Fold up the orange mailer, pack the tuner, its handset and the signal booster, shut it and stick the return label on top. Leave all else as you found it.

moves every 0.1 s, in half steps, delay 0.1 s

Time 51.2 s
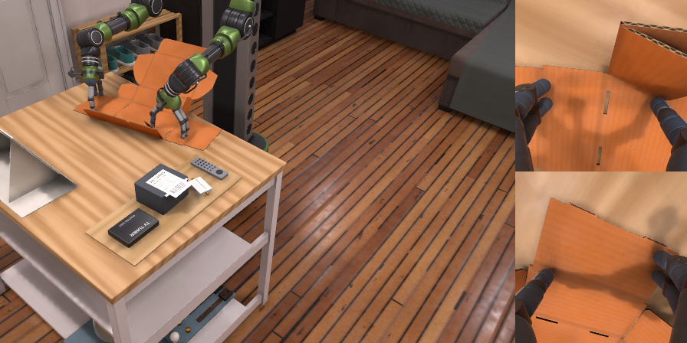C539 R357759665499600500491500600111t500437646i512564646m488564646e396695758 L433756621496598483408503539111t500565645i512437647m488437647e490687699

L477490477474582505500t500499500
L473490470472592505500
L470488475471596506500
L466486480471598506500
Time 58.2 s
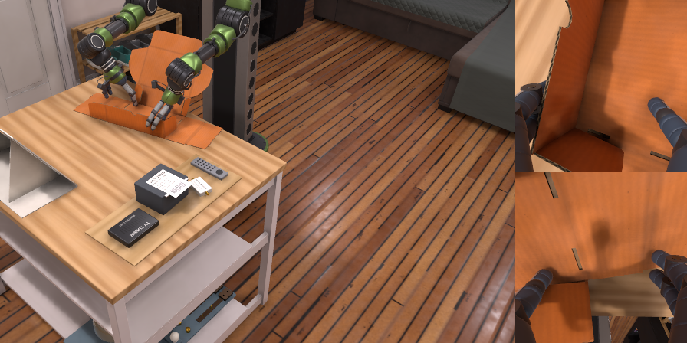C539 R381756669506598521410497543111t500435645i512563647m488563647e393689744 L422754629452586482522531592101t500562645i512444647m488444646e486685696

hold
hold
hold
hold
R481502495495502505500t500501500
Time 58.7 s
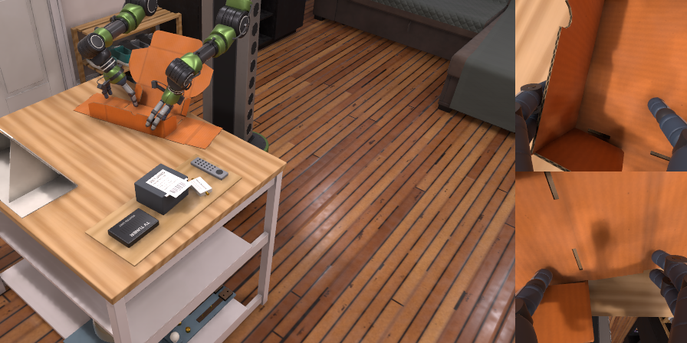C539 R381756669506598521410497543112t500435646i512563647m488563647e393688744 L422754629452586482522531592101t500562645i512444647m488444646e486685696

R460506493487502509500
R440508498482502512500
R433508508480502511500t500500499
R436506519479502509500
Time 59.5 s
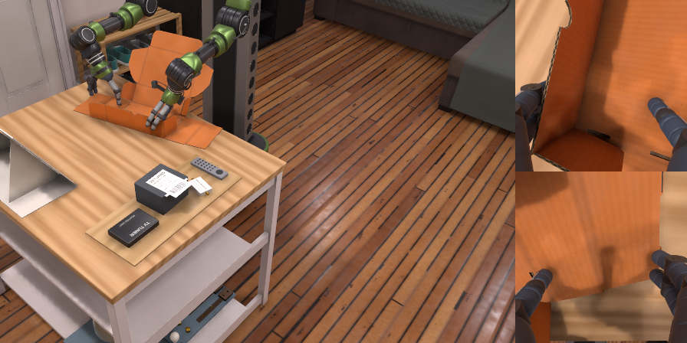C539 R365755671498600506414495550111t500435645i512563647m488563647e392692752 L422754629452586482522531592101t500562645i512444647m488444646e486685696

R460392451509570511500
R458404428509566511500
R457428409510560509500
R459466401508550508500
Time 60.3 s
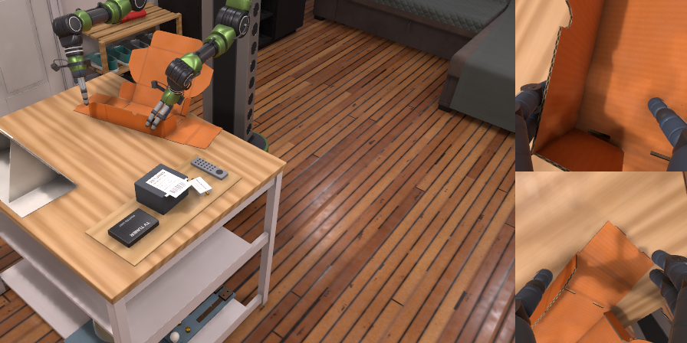C539 R351739648496598518460481590111t500435645i512563647m488563647e385680733 L422754629452586483522531592101t500563645i512444647m488444646e486685696

R524552542509504498500 L502522501
R533532567505494497500
R537522577502484494500
R541520568491472495500
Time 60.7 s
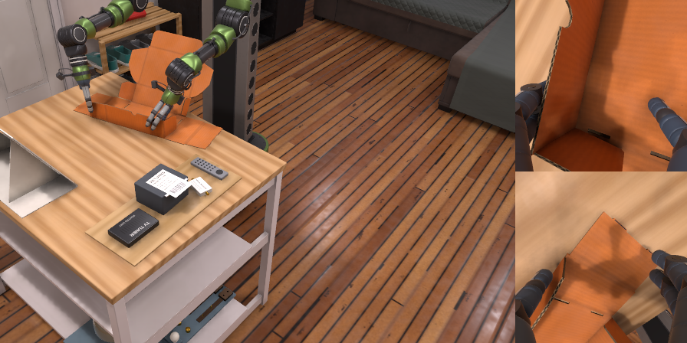C539 R355748655497597523461478590111t500435645i512563647m488563647e386681734 L422754629452586482522531592101t500563645i512444647m488444646e486685696

R546524550479462494500
R554530528469452498500t500501501 Lt500498501
R559530506466444501500 Lt500501501i500493500m500493501
R558528477470438504500 Lt500498501i500500499m500501501
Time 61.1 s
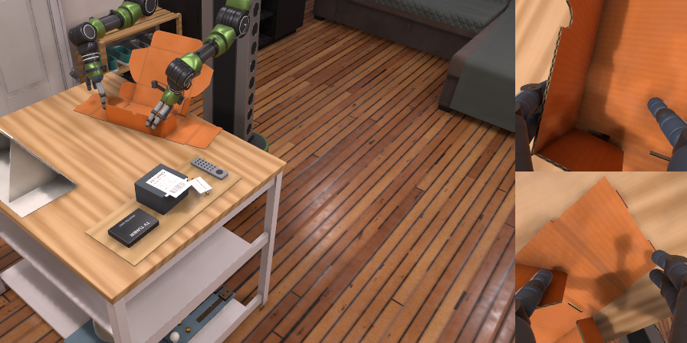C539 R362752662495599510442489581111t500435645i512563647m488563647e391690747 L422754629452586482522531592101t500562645i512444647m488444646e486685696

R554524455473436507500 Lt500502501i500494500m500494501
R545520438477442506500 Lt500499501i500501500m500501500
R535516433479452507500 Lt500498501i500503500m500504500
R522510444486466504500
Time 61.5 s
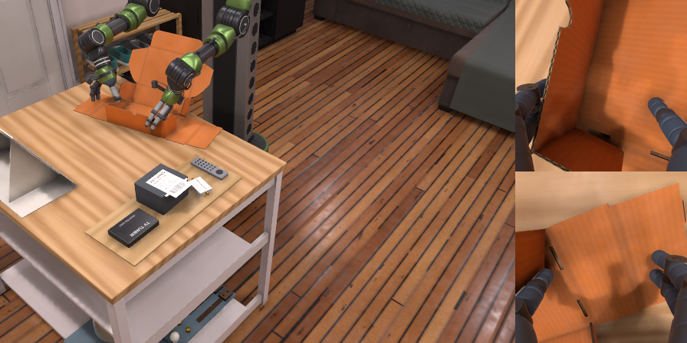C539 R371756655491599492418497557110t500437646i512563647m488563647e394691749 L422754629452586482522531592106t500563645i512440647m488439647e486684696

R512506464t500499499
R505502483498492501500
hold
hold
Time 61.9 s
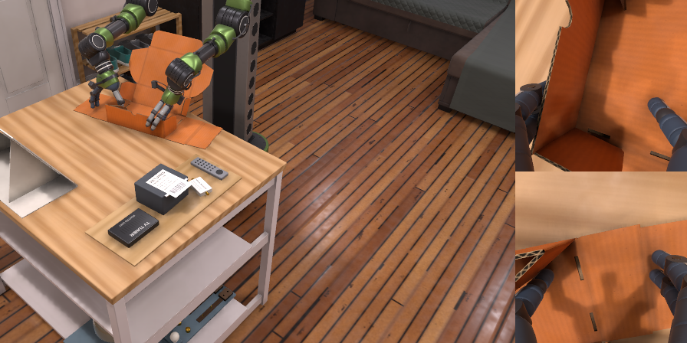C539 R373757649491599487412498547109t500437646i512563647m488563647e394689744 L422754629452586482522531592101t500562645i512445647m488443647e486684696

Rt500498500
hold
hold
R499500502
R493504517500498500500t500509500i500492500m500492500
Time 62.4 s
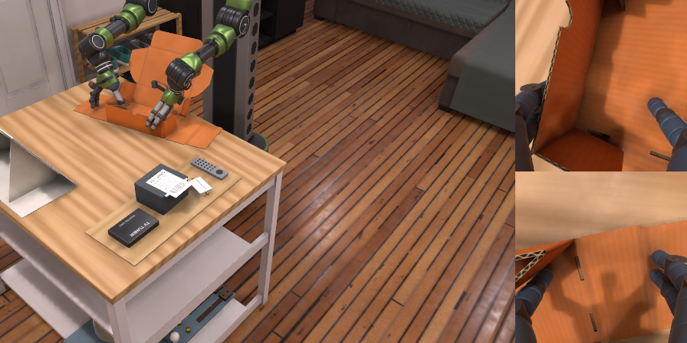C539 R373757649491599487412498547110t500436646i512563647m488563647e394689744 L422754629452586482522531592101t500562645i512445647m488443647e486685696

R483506532502496501500t500511500i500489500m500489500
R467508543507496498500t500511500i500489500m500489500
R456508539514498494500t500511500i500489500m500489500
R446508528519500493500t500511498i500489499m500489498
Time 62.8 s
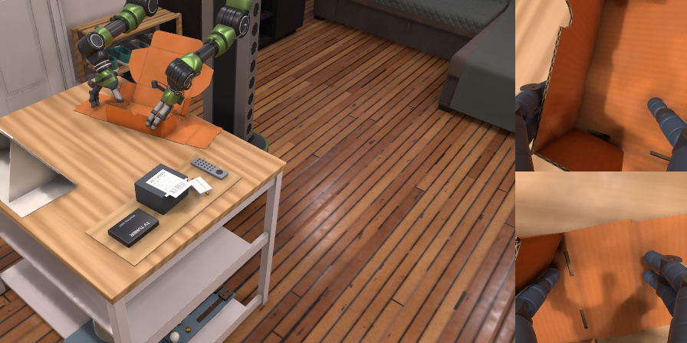C539 R370757653491599487411498545092t500445646i512554647m488554647e393690746 L422754629452586482522531592101t500562645i512445647m488443647e486685696

R443502517517502492500t500511495i500489496m500489495
R444486515507512490500t500512489i500489490m500488489
R445470520496524486500t500513485i500487484m500487485
R447466525488532484500t500512488i500489487m500489488
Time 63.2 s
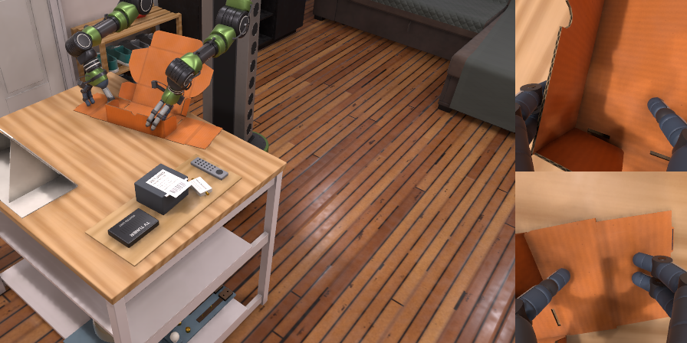C539 R361758657496600496412498547065t500458641i512541643m488540642e388687743 L422754629452586482522531592101t500562645i512445647m488443647e486685696

R447472527484536483500t500508495i500493495m500494496
R447486525482538484500t500504498i500498500m500498499
R447502525482538484500t500503499i500499499m500497499
R448510523482538484500i500498498
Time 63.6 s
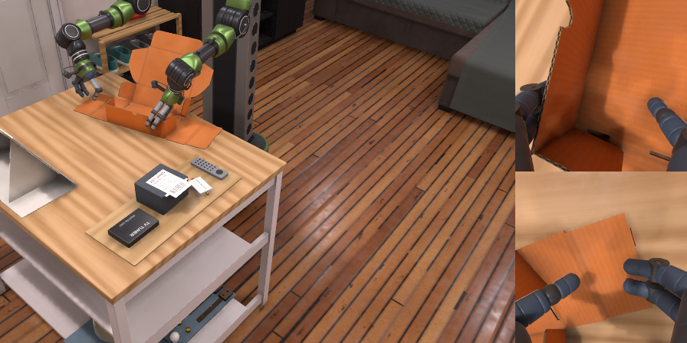C539 R352753661504599488423511563043t500470631i512530632m488530632e385689750 L422754629452586482522531592101t500562645i512445647m488443647e486685696

R452516524482536484500
R467512516487526488500t500503499i500497499m500498499
R483508510t500508496i500494498m500494498
Rt500502500i500499500m500498500
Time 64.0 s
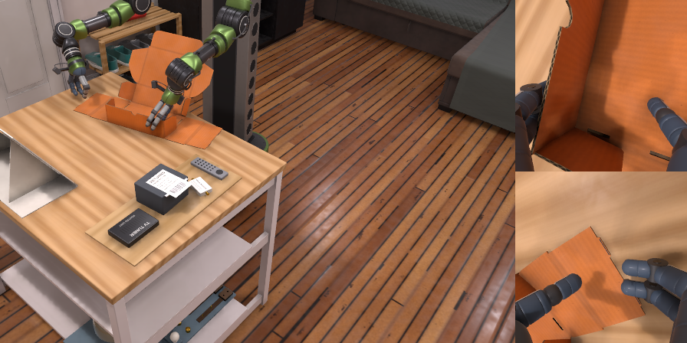C539 R344755665509597476439524575038t500472629i512528630m488527630e384691756 L422754629452586482522531592101t500562645i512445647m488443647e486685696

Rt500498501i500500501m500501501
Ri500501501
hold
R501510496503500503500
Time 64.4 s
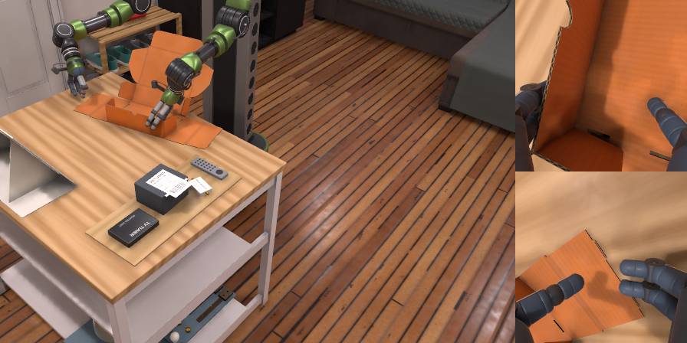C539 R344755665510596475440526576036t500474629i512526631m488526631e384691756 L422754629452586482522531592101t500562645i512445647m488443647e486685696

R502528494509498507500 L503522503
R504540493510498509500
R505540495
R509530496
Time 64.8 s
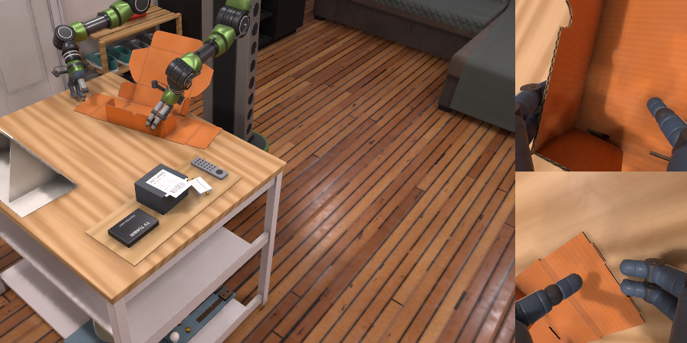C539 R343759665507597478439521576037t500473629i512526631m488526631e383691754 L422754629452586482522532592100t500562645i512445647m488443647e487685697

R514516494
R519506493
R521502491
R519502493
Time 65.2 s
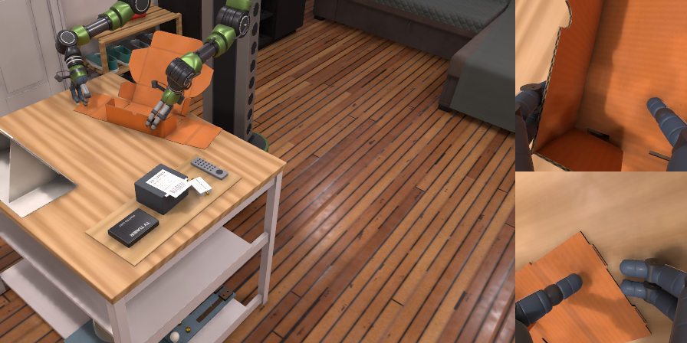C539 R345762664506598480439519577037t500473629i512526631m488526630e384690754 L422754629452586482522532592100t500561645i512445647m488443647e487685697

Rm500499500
Rm500496500
hold
Rm500494500
Rm500493500
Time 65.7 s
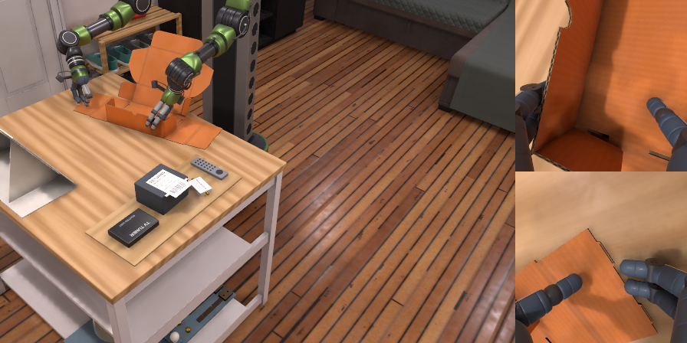C539 R346762663505598480438519576039t500473629i512526631m488531631e385690753 L422754629452586482522532592100t500561645i512445647m488443647e486685697

R510504501499500498500m500492499
R508500502491500489500m500491499
R508492502480500482500m500490499
R508482502475500478500
R510474503478500481500m500489498
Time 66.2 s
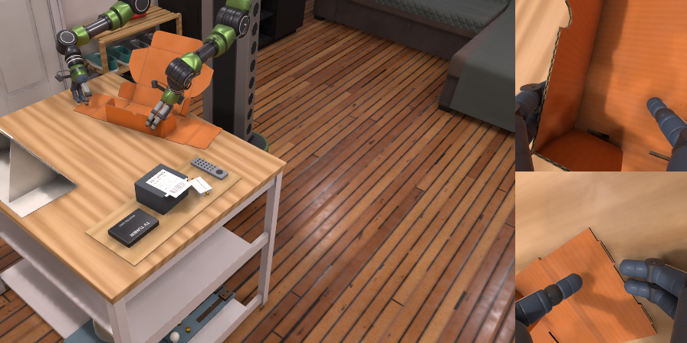C539 R346761663511596474439527574039t500473629i512526631m488531632e384690754 L422754629452586482522532592100t500561645i512445647m488443647e487685697

R513464499488500490500m500488497
R516458496499500498500m500486496
R525452492509498507500m500486495
R534450489512494510500m500485495
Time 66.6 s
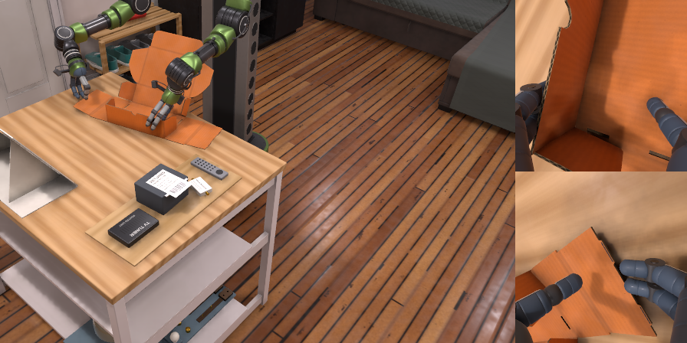C539 R347755663515594468440534572039t500473629i512526631m488530632e384691757 L422754629452586482522532592100t500561645i512445647m488443647e487685697

R544452485510490507500m500486495
R548458484504488501500m500487496
R539472486501490498500m500489497
hold
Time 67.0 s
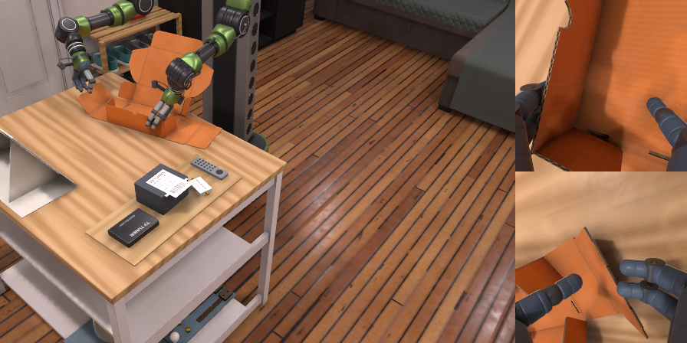C539 R353747661513596473434528570034t500473629i512526631m488520628e387692756 L423754629452586482522532592100t500561645i512445647m488443647e487685697

Rm500505502
Rm500509503
R499500502500500500500m500510503
R500500500m500506502
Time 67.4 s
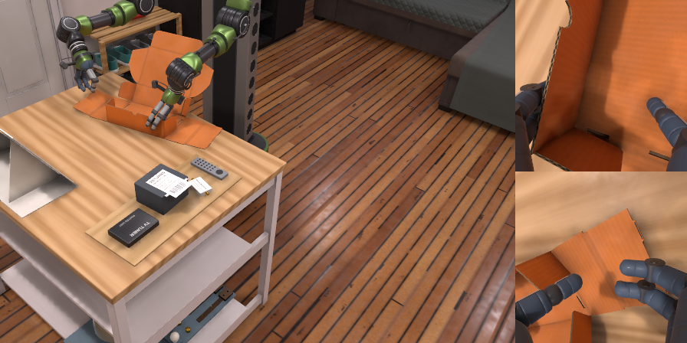C539 R355746660514595473433529569035t500473629i512526631m488522629e387692756 L423754629452586482522532592100t500561645i512445647m488443647e487685697

R509496496497496497500t500505500i500495500m500496501
R525486492489490489500m500496501
R541482489480484482500t500505500i500495500m500495500
R549488487477480477500t500505500i500495500m500495500
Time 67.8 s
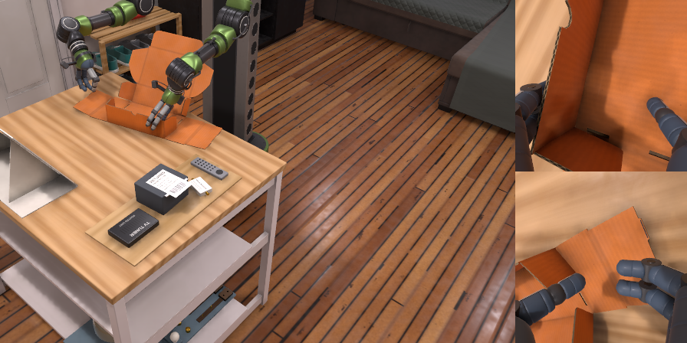C539 R357745660518594471432534565029t500476629i512523631m488522631e387692756 L422754629452586482522532592100t500561645i512445647m488443647e487685697

R549502487482480482500t500505500i500495500m500495500
R545518488493482494500t500505500i500495500m500495500
R539530488509484511500t500505500i500495500m500495500
R532536490523484529500t500505500i500495500m500495500
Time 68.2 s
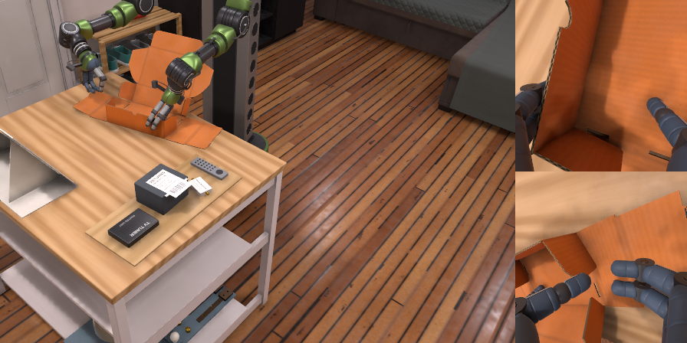C539 R365745658529589466429544554018t500482629i512517631m488517631e387692755 L422754629452586482522532592100t500561645i512445647m488443647e487685697

R523532492530486542500t500505500i500495500m500495500
R513526497535490547500t500505500i500495500m500495500
R506518500533494547500t500505500i500495500m500495500
R501512502529496544500t500505500i500495500m500495500
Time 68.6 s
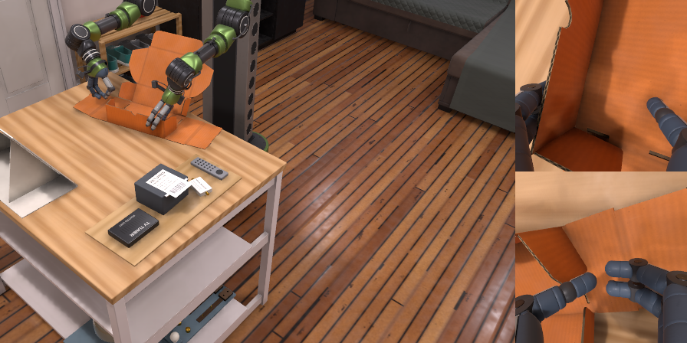C539 R368751657510598483418518554007t500488629i512512631m488511631e390691751 L422754629452586482522532592100t500561645i512445647m488443647e487685697

R504506507525498536500t500505500i500495500m500495500
R512500516521500529500t500505500i500495500m500495500
R515496519515500519500t500501499i500499499m500499499
R512498516509500511500t500503498i500497498m500497498
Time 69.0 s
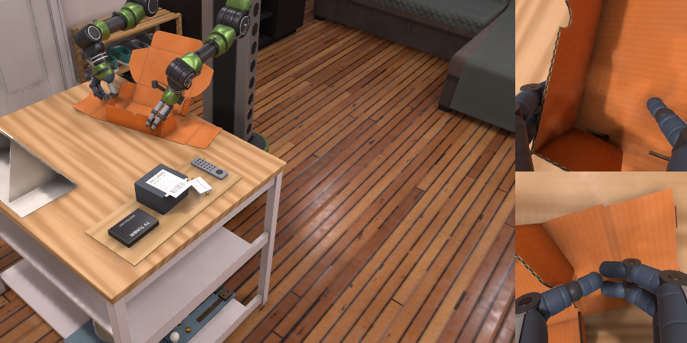C539 R368752659490599497416493554000t500493629i512506631m488506631e393691749 L422754629452586482522532592100t500561645i512445647m488443647e487685697

Rt500506496i500495497m500495497
Rt500507496i500494497m500494497
Ri500495498
Rt500501500i500499500m500499500
Rt500499501i500501501m500500501
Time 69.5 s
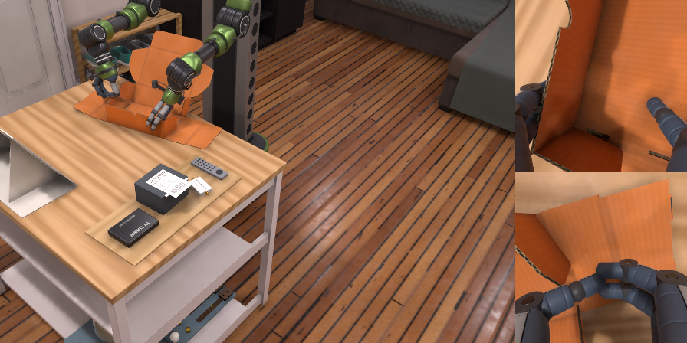C539 R369752661487599500416488553000t500495628i512504629m488504630e395691749 L422754629452586482522532592100t500561645i512445647m488443647e487685697

hold
R498500499498502499500
R482498499492506492500t500495501i500505501m500505501
R463496498485512481500t500485501i500514501m500514500
R449494498480518476500t500483500i500518500m500521500
R444494499477520473500t500482500i500518500m500518500
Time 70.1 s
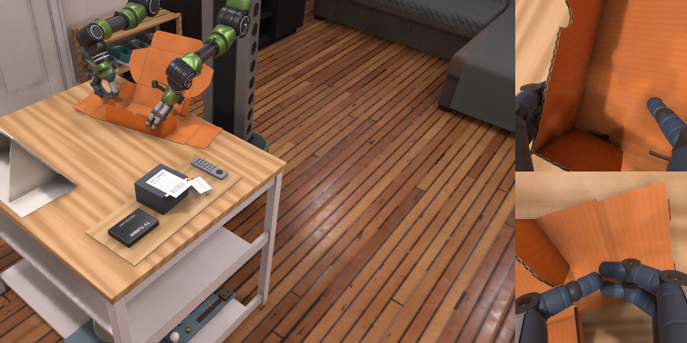C539 R367751660491600497418494556001t500490629i512509630m488508631e394691750 L423754629452586482522532592100t500561645i512445647m488443647e487685697

R441498504478522475500m500512500
R436502507479522478500
R431508516485522481500
R428514521487520486500
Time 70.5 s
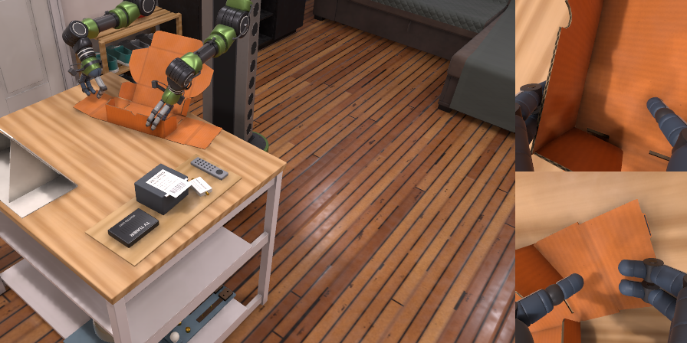C539 R358751660504599485425514565035t500473629i512526631m488525631e389691753 L422754629452586482522532592100t500561645i512445647m488443647e487685697

R433522523490520491500
R442530521493518494500
R463540514495516495500
R479546507499512498500
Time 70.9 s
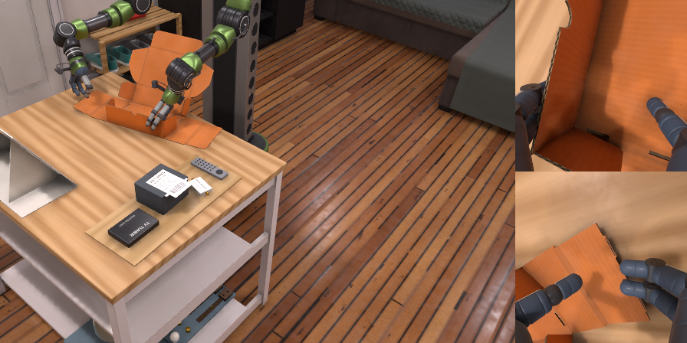C539 R346754664509597477435523572037t500472629i512527631m488526631e384691755 L422754629452586482522532592100t500561645i512445647m488443647e487685697

R498540499
R507528496
R516514494
R519508493
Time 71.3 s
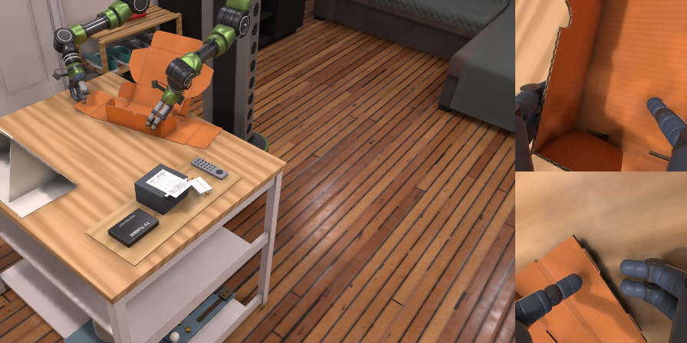C539 R344761664510597476439525575037t500472629i512527631m488526631e383690754 L422754629452586482522532592100t500561645i512445647m488443647e487685697

R521502491498500499500
R519496491496500499500
R517484492495498496500
R516472496497496497500
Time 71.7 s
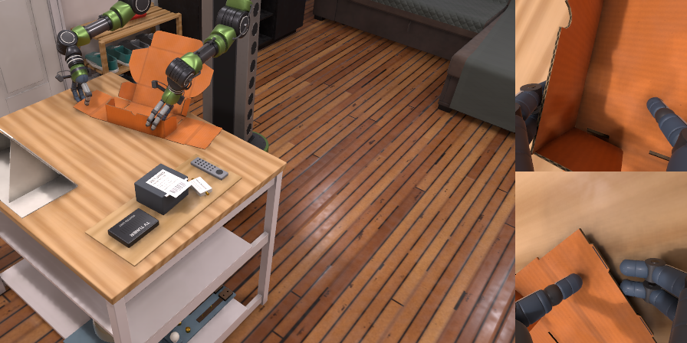C539 R347761663510596475439525575037t500472629i512527631m488526631e384691754 L422754629452586482522532592100t500561645i512445647m488443647e487685697

R516462496497494497500
R521456493498494499500
R526454491500494500500
R530456488500494500500
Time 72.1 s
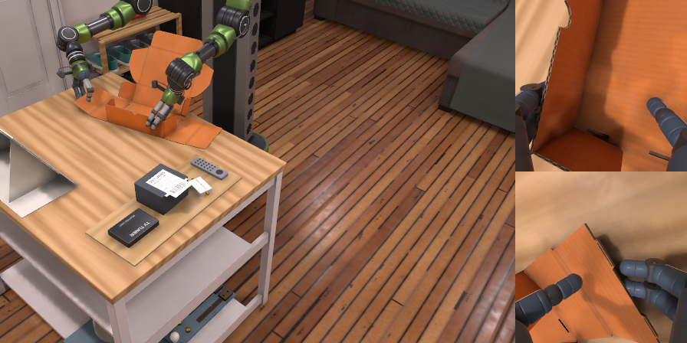C539 R349756662512596473438528573037t500472629i512527631m488527631e386692756 L422754629452586482522532592101t500561645i512445647m488443646e487685697

R535460487500494500500
R537466486500494500500
R530476490
Rm500498499
